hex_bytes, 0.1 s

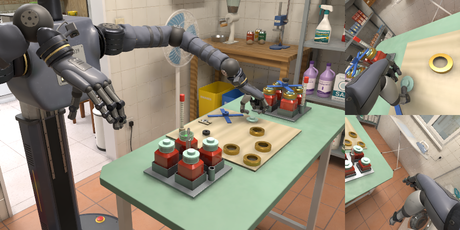R -166 270 625, 0 100 0, 96 0 -28, 96, tips 15 -12 123, 21 106 124, 4 106 125, -13 107 122, -28 104 102. L 329 519 1215, 0 100 -1, -100 0 7, 20, tips 17 -23 106, 17 -71 108, 6 -44 74, -10 -40 66, -22 -39 60. Base. Camera 557, 0 39 92, 100 1 0

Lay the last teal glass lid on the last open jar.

800800800800800800000800800800800800800800800800800800800800800800800800800800800800CB7800800800800800800800800800800800800800800800800800800
